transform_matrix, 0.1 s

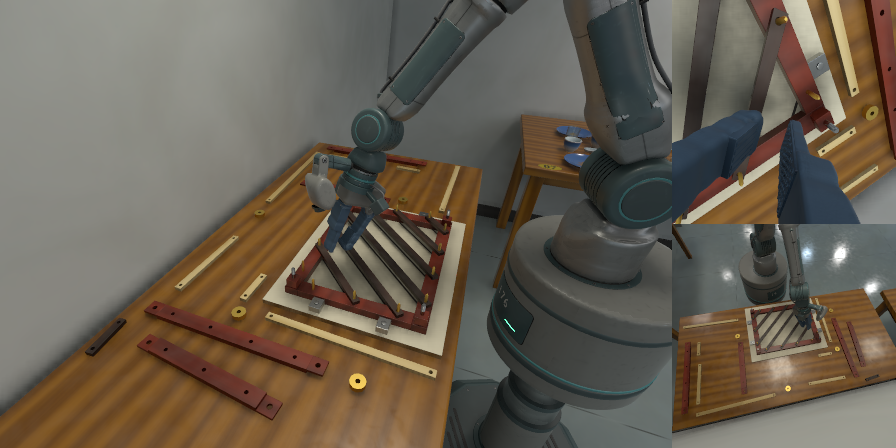R 555 -52 111, 33 13 -94, 87 34 35, 20. Base. Camera 577 563 576, -4 -83 -56, -100 4 2
matrix: -0.362 0.873 0.327 0.555 0.932 0.339 0.126 -0.052 -0.001 0.350 -0.937 0.111; gripper: 0.020
base: 0.000 0.000 0.000

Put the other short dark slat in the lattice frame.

matrix: -0.362 0.873 0.327 0.554 0.932 0.339 0.127 -0.054 -0.001 0.351 -0.936 0.111
base: 0.005 0.007 0.000
